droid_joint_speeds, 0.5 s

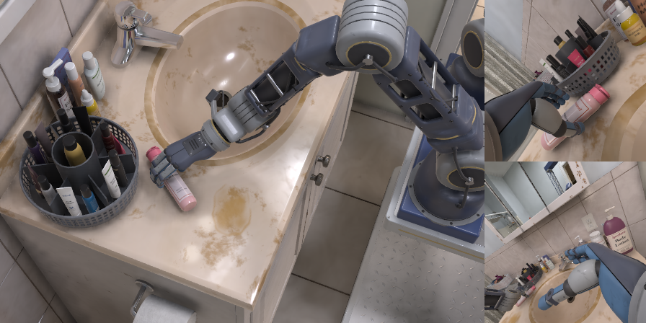R joints 52 1 0 134 83 87 -49, 527 -209 1129, 21 97 -15, 98 -21 -1, 81, tips 13 -10 103, 18 89 104, 3 90 105, -11 90 102. L joints 13 31 4 121 55 -43 -20, 725 328 884, 34 26 -91, -52 -75 -41, 48, tips 13 -9 104, 18 -70 105, 3 -70 106, -10 -70 102. Torso joints 446. Camera 331 892 2070, 20 -46 -86, -93 -38 -1

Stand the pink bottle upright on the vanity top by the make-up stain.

[0.00, 0.00, 0.00, 0.00, 0.00, 0.00, 0.00, 0.00, 0.000, 0.000, 0.000, 0.000, 0.000, 0.000, 0.000, 0.000, 0.000, 0.000, 0.000, 0.000, 0.01, 0.09, 0.00, -0.04, -0.06, -0.02, 0.06, 0.54, 0.000, 0.002, 0.000, 0.000, 0.015, 0.000, 0.000, 0.018, 0.000, 0.000, 0.015, 0.000, 0.000]
